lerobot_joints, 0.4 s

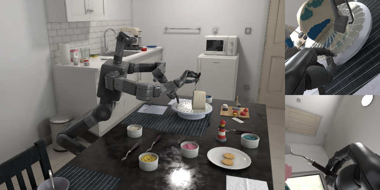R joints 103 51 -99 111 -52 -34 76, 644 -99 256, 99 11 -4, -7 83 55, 9, tips 15 35 124, 24 57 125, 6 59 124, -10 43 56, -22 42 51. L joints 101 19 -87 116 53 -83 76, 465 -48 74, 1 0 -100, -93 38 -1, 0, tips 33 -78 95, 29 -110 121, 6 -40 64, -10 -38 59, -22 -38 54. Torso joints 149. Base. Camera 363 -1831 664, -6 95 -29, 100 5 -2
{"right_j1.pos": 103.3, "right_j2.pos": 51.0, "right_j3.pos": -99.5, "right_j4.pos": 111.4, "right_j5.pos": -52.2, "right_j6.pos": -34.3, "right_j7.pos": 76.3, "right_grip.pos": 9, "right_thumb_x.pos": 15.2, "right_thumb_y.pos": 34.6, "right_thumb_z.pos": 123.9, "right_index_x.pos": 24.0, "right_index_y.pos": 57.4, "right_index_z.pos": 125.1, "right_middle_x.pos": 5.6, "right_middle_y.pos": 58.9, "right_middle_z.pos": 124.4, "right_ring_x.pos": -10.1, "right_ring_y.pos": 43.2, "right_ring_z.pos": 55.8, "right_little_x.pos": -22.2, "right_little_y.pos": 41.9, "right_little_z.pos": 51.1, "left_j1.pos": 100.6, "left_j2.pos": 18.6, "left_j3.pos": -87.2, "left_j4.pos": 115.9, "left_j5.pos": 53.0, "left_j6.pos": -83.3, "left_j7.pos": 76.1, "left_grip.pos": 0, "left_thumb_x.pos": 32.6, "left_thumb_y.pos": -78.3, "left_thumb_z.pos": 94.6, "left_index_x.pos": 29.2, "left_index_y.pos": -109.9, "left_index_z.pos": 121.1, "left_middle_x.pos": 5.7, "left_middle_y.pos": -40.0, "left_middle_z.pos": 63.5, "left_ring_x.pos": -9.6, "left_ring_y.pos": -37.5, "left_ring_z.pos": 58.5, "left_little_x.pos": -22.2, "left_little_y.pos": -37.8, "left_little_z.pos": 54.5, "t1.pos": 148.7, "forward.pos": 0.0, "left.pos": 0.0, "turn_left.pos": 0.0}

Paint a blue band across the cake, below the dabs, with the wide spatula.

{"right_j1.pos": 100.5, "right_j2.pos": 55.6, "right_j3.pos": -104.4, "right_j4.pos": 125.6, "right_j5.pos": -50.6, "right_j6.pos": -52.5, "right_j7.pos": 57.9, "right_grip.pos": 0, "right_thumb_x.pos": 17.4, "right_thumb_y.pos": 49.0, "right_thumb_z.pos": 119.0, "right_index_x.pos": 22.4, "right_index_y.pos": 49.6, "right_index_z.pos": 122.2, "right_middle_x.pos": 5.7, "right_middle_y.pos": 53.2, "right_middle_z.pos": 122.0, "right_ring_x.pos": -10.3, "right_ring_y.pos": 43.5, "right_ring_z.pos": 55.6, "right_little_x.pos": -21.6, "right_little_y.pos": 41.5, "right_little_z.pos": 51.1, "left_j1.pos": 100.7, "left_j2.pos": 18.5, "left_j3.pos": -87.2, "left_j4.pos": 115.6, "left_j5.pos": 53.5, "left_j6.pos": -83.4, "left_j7.pos": 75.8, "left_grip.pos": 0, "left_thumb_x.pos": 33.4, "left_thumb_y.pos": -77.7, "left_thumb_z.pos": 94.7, "left_index_x.pos": 28.9, "left_index_y.pos": -108.0, "left_index_z.pos": 121.6, "left_middle_x.pos": 5.7, "left_middle_y.pos": -40.0, "left_middle_z.pos": 63.5, "left_ring_x.pos": -9.6, "left_ring_y.pos": -37.5, "left_ring_z.pos": 58.4, "left_little_x.pos": -22.0, "left_little_y.pos": -37.1, "left_little_z.pos": 54.7, "t1.pos": 148.1, "forward.pos": 0.0, "left.pos": 0.0, "turn_left.pos": 0.0}
